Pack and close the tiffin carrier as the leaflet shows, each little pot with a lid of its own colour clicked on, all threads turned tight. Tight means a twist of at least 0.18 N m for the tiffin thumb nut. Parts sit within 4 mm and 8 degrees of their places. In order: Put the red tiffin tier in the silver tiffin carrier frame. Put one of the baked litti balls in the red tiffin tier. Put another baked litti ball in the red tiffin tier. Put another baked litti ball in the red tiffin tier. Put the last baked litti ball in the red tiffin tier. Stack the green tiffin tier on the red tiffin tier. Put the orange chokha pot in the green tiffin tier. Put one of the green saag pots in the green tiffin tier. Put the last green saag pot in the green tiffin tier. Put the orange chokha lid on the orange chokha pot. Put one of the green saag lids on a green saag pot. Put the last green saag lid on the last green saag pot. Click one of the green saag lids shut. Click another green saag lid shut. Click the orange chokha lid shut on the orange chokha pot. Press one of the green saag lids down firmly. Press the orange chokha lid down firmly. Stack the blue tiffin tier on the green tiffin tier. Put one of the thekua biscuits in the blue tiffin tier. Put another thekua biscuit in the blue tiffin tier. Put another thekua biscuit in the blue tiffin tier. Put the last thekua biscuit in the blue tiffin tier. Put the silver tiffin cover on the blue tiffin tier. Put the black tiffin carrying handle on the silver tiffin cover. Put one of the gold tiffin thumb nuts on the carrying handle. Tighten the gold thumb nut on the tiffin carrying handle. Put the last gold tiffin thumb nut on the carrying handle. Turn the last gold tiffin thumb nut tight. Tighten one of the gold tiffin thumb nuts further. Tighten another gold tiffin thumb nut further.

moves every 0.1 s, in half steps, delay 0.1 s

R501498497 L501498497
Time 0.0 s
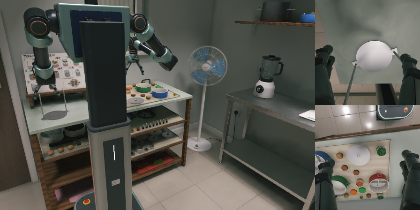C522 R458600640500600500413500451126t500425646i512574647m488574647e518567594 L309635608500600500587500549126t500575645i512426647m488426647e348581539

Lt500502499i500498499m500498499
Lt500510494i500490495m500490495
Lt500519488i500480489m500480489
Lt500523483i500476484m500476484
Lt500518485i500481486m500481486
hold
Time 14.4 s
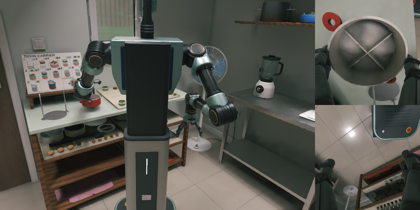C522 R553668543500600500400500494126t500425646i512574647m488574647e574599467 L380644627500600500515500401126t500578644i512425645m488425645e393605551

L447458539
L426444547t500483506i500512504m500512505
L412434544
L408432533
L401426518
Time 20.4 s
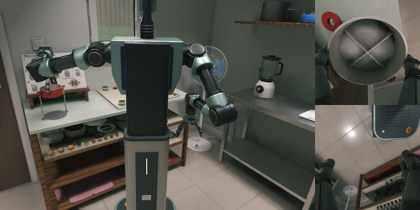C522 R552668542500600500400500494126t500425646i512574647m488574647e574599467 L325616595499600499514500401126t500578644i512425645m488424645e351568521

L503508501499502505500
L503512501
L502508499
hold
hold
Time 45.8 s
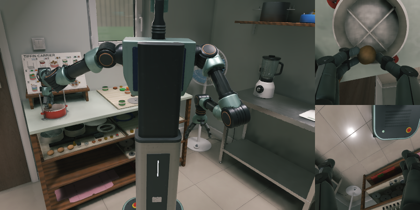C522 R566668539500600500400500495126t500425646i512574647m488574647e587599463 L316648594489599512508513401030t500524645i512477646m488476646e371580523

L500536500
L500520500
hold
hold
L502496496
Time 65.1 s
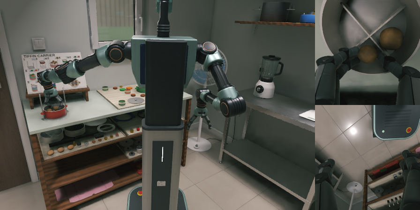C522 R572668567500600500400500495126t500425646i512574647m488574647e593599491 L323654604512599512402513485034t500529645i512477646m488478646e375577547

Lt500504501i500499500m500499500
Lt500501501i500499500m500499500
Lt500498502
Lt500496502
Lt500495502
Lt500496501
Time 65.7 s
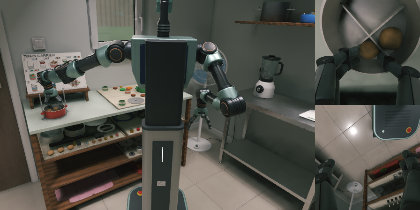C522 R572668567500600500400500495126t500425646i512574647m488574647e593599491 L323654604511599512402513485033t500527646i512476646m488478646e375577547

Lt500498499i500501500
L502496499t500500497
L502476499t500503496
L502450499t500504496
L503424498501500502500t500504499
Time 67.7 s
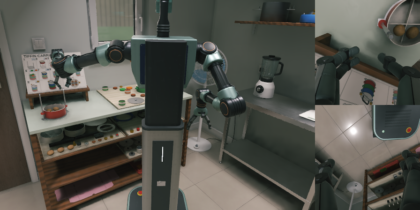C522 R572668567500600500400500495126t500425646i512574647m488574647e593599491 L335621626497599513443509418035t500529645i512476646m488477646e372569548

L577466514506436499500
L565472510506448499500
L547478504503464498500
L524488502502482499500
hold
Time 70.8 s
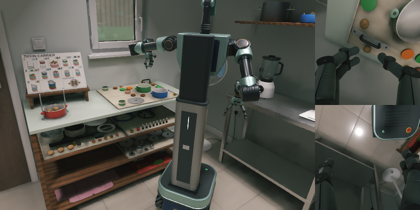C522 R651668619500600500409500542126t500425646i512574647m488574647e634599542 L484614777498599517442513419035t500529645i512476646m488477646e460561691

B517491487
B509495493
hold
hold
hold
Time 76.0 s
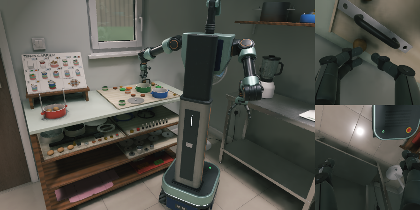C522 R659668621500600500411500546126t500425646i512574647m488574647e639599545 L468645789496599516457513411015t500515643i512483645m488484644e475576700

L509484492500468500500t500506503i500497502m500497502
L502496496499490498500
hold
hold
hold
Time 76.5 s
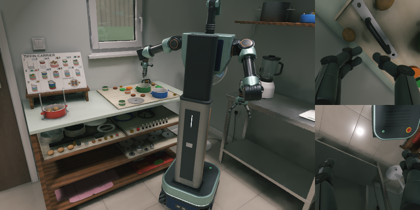C522 R659668621500600500411500546126t500425646i512574647m488574647e639599545 L470640787492599514485513402020t500519645i512482647m488482647e473572699

hold
L508498514500504500500t500502500i500498500m500498500
L518500534500510500500t500510500i500490500m500490500
L527504552501514502500t500516500i500484500m500484500
L530504557501516502500
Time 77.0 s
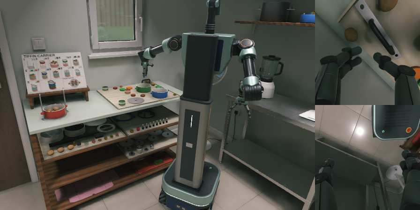C522 R659668621500600500411500546126t500425646i512574647m488574647e639599545 L471640790493599514481513403025t500522645i512479647m488479647e477577703

L527502549500514500500
L522500536501512502500
L512498516
hold
hold
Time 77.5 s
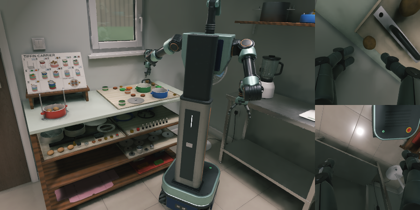C522 R659668621500600500411500546126t500425646i512574647m488574647e639599545 L478642802494599515470513405052t500535645i512466647m488466647e492582714

hold
L501516497
L502534499
L502548499
L502554499
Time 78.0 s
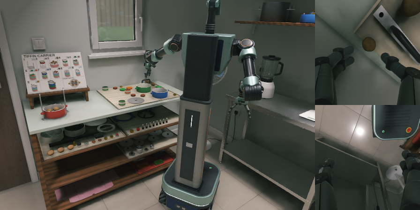C522 R659668621500600500411500546126t500425646i512574647m488574647e639599545 L477646802494599515470513405052t500535645i512466647m488466647e494583714

L502546499
L502534496
L501514497
L501502497
hold
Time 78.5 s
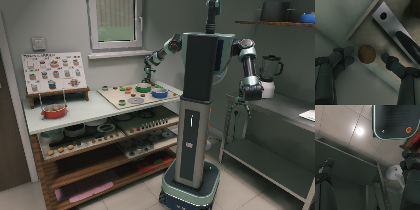C522 R659668621500600500411500546126t500425646i512574647m488574647e639599545 L478657802494599515470513405052t500535645i512466647m488466647e498585716

hold
Lt500492500i500509500m500508500
Lt500488500i500512500m500512500
Lt500488500i500512500m500512500
Lt500495500i500504500m500504500
Lt500496499i500504499m500504499
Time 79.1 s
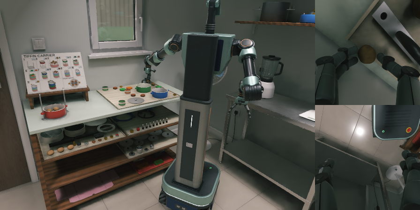C522 R659668621500600500411500546126t500425646i512574647m488574647e639599545 L478657802494599515470513405033t500525645i512476647m488475647e498585716

Lt500491497i500507498m500506498
Lt500487495i500511496m500510497
Lt500488496i500510497
L501484497t500488496i500510497
L501462497502498499500m500509498
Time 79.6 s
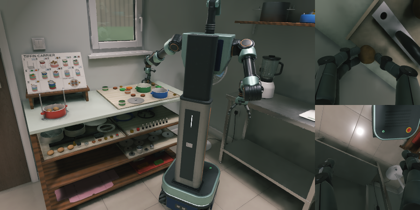C522 R659668621500600500411500546126t500425646i512574647m488574647e639599545 L478657802493599515470513405026t500521644i512479646m488478646e498585716

L504442491502484499500t500492498m500508498
L511430479499460498500i500503500m500504500
L516436469499438498500t500498501i500503501m500503500
L519450465500426500500t500508504i500495503m500495503
L513472476500448500500
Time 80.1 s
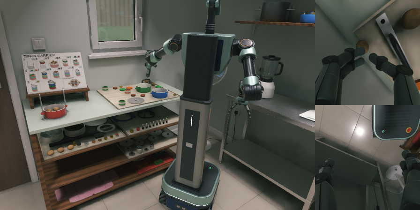C522 R659668621500600500411500546126t500425646i512574647m488574647e639599545 L479643798490599514498513401006t500511642i512488644m488487644e490584711

Lm500495502
hold
L501498497500500500500
L501496497i500499500
hold
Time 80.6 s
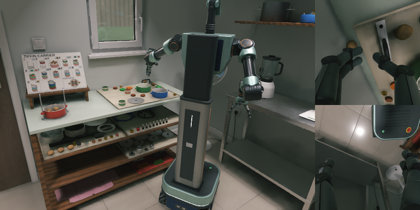C522 R659668621500600500411500546126t500425646i512574647m488574647e639599545 L481640795487599511520513403019t500519645i512483647m488482647e488584709

L502498499503496501500t500506500i500494500m500494500
L501498502508480502500t500514500i500486500m500486500
L499498503514458503500t500515500i500485500m500485500
L499500505523438503500
L498504508531424500500i500494500
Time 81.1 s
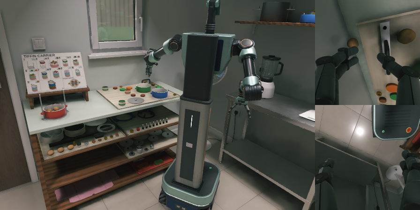C522 R659668621500600500411500546126t500425646i512574647m488574647e639599545 L481640796484598514535519408041t500530646i512472647m488472647e488584708

L499506510535416500500
L499510510537412496500
L500514512543410493500
L499516510544412492500
L499518510548412490500
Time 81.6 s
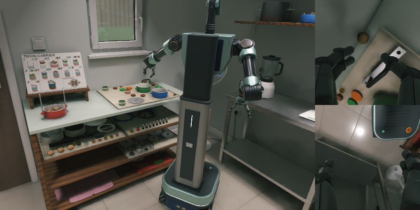C522 R659668621500600500411500546126t500425646i512574647m488574647e639599545 L480642799469591527587538469052t500535646i512466647m488466647e488589705

L499522510551418488500
L499524510551424488500
L498524508547436488500
L501520506538454489500
L501512502526472493500
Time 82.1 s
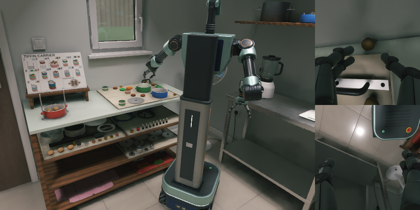C522 R659668621500600500411500546126t500425646i512574647m488574647e639599545 L479650803454580538581520555052t500535646i512466647m488466647e494597702

L500504500512488497500
L499500498
L499498498500500500500
hold
L498502501
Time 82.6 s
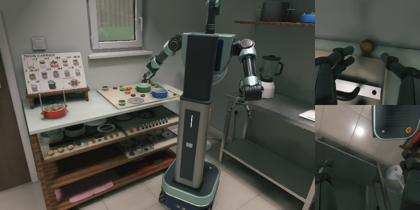C522 R659668621500600500411500546126t500425646i512574647m488574647e639599545 L479651804452578541576514563052t500535646i512466647m488466647e494598702

L489514509
L482526516
L478532518
L480530517
L484524512
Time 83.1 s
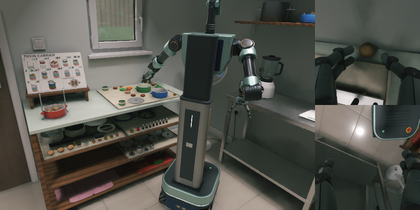C522 R659668621500600500411500546126t500425646i512574647m488574647e639599545 L475656807452578541576514563052t500535646i512466647m488466647e498598705

L488514507
L495504503
L500500500
hold
hold
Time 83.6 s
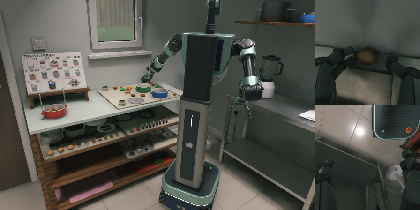C522 R659668621500600500411500546126t500425646i512574647m488574647e639599545 L472661809452578541576514563052t500535646i512466647m488466647e502597708

Lt500494500i500506500m500506500
Lt500488500i500512500m500512500
Lt500488500i500512500m500512500
hold
Lt500496499i500503499m500504499
Lt500492497i500505498m500507497
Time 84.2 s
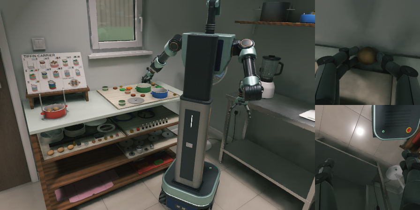C522 R659668621500600500411500546126t500425646i512574647m488574647e639599545 L472661809452578541576514563031t500525646i512477647m488476647e502597708

Lt500487495i500509497m500510496
hold
L501494497t500487496i500509498m500511497
L504488495
L506480491
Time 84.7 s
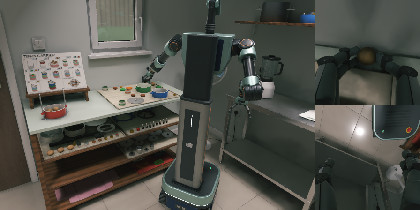C522 R659668621500600500411500546126t500425646i512574647m488574647e639599545 L473660809452578541576514563029t500523645i512478646m488477646e501597707

L508474490
L508470490
L511462491
L513458487
L512460488
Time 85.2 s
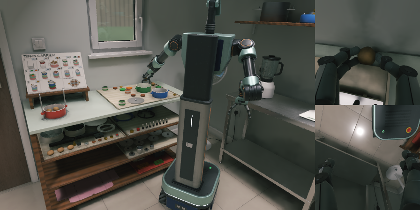C522 R659668621500600500411500546126t500425646i512574647m488574647e639599545 L475653807452578541576514563028t500522645i512478646m488477646e497597705

L510466489
L506480494
L502492496
hold
hold
L506488487495498496500
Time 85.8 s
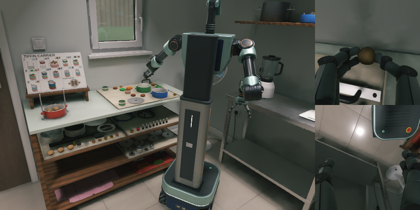C522 R659668621500600500411500546126t500425646i512574647m488574647e639599545 L477647806452578541576514563028t500522645i512478646m488477646e494596703

L513476471488494491500
L521466457480490486500
L526460447477490481500
L528460441475488478500
L528464439474486476500
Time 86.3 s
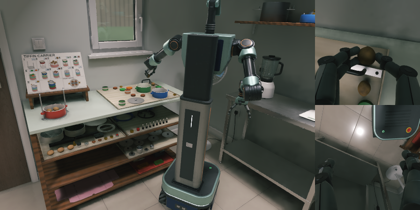C522 R659668621500600500411500546126t500425646i512574647m488574647e639599545 L482641796460588526574514566028t500522645i512478646m488477646e489592703

L530468437473486474500
L528472439473488474500
L528476439475488473500
L528480439475486473500
L528484439476486472500
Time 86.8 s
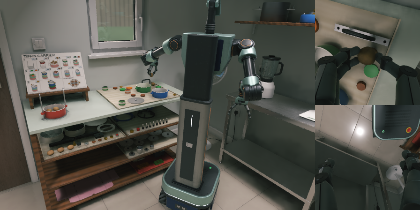C522 R659668621500600500411500546126t500425646i512574647m488574647e639599545 L491634777482598497568514572028t500522645i512478646m488477646e480581702

L527488444480486475500
L520494455483490480500
L514496468489494486500
L507498484493496492500t500489496i500509497
hold
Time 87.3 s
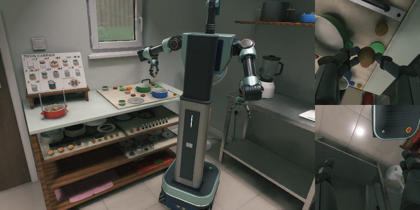C522 R659668621500600500411500546126t500425646i512574647m488574647e639599545 L496632767498599484565513575028t500522645i512478646m488477646e474574700

hold
L501496497
hold
hold
B499500501
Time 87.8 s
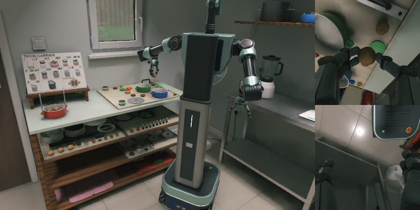C522 R659668621500600500411500546126t500425646i512574647m488574647e639599545 L496632767499599483565513575028t500522645i512478646m488478646e474574700

B493502507
B482506520
B468510534
B456513546
B447516556
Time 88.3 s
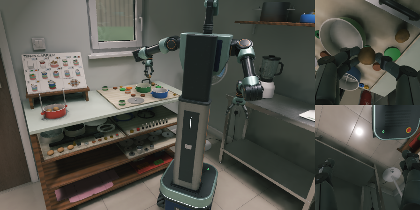C522 R652669620499600500408500539126t500425646i512574647m488574647e637598542 L479632754500599483559514580028t500522645i512478646m488478646e464574688

B443517561
B442516562
B442516562
B448515556
B457512547
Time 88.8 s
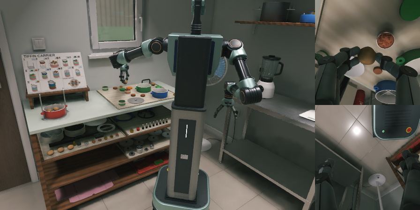C522 R627668610500600500401500517126t500425646i512574647m488574647e632599533 L428632701504599484539513591028t500522645i512478646m488478646e431574636

B467509536
B479507523
B492504510
B495507511
B489517522
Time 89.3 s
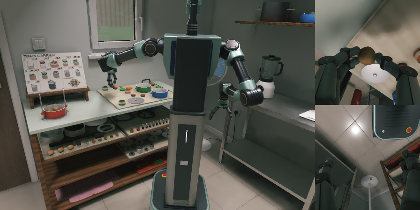C522 R618669606500600500400500506126t500425646i512574647m488574647e630599528 L411632674506599484529513595028t500522645i512478646m488478646e417574605

B480529537
B472539550
B467546559
B464549564
B464548564
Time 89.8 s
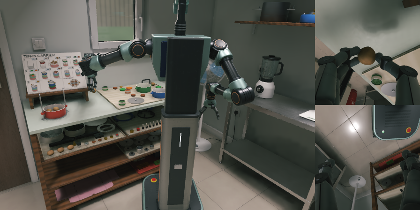C522 R588668603500600500401500488126t500425646i512574647m488574647e615598529 L371633631509599486511513599028t500522645i512478646m488478646e392574565

B465546563
B470540555
B476532544
B483524532
B492513517
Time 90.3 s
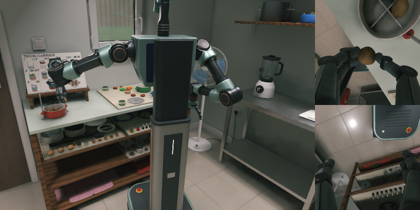C522 R562668596500600500405500470126t500425646i512574647m488574647e603599528 L344633585511599488493513599028t500522645i512478646m488478646e376574526

hold
hold
hold
hold
hold
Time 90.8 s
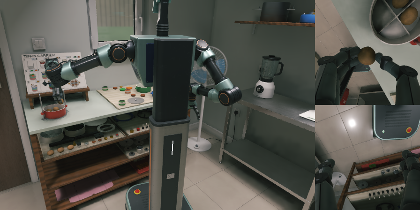C522 R561669596500600500405500468126t500425646i512574647m488574647e601599528 L343632582511599487491514599028t500522645i512478646m488478646e374574519

hold
hold
hold
hold
L499498503
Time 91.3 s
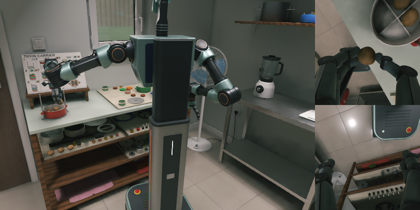C522 R560668596500600500405500468126t500425646i512574647m488574647e600599528 L342632581511599488491513599028t500522645i512478646m488478646e374574519

L486504520
L475508543
L468514566
L465520573
L478524556
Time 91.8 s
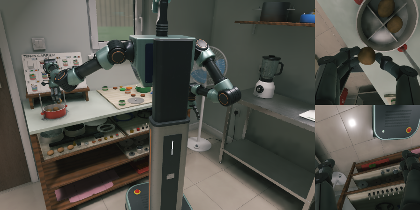C522 R560668595500600500405500468126t500425646i512574647m488574647e600599528 L336635592512599488491513599028t500522645i512478646m488478646e378585534

L492526528
L497532507
L499538498
L502544499
L503546501
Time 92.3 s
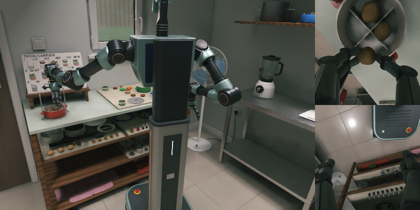C522 R560668595500600500405500468126t500425646i512574647m488574647e600599528 L333645597512599488492513599028t500522645i512478646m488478646e382588548

L505546501
L504538500
L502518499
L502504499
hold
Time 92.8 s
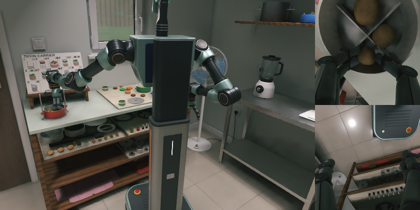C522 R560668596500600500405500468126t500425646i512574647m488574647e600599528 L333654598511599488492513599028t500522645i512478646m488478646e384591550

hold
hold
L502496496
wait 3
Lt500508500i500501500m500501500
Li500501500m500501500
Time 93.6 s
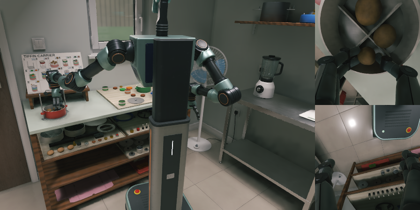C522 R560668596500600500405500468126t500425646i512574647m488574647e600599528 L333654597511599488491513599028t500522645i512478646m488478646e384591550

Lt500507499i500499500m500499500
Lt500505500i500499500m500499500
L502498499t500502500
Lt500499501
Lt500496501
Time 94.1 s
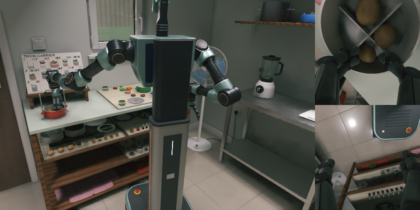C522 R560668596500600500405500468126t500425646i512574647m488574647e600599528 L333654597511599488491513599035t500530644i512478646m488478646e384591550

Lt500495502
Lt500496501
Lt500501500
hold
hold
L503474498t500502500
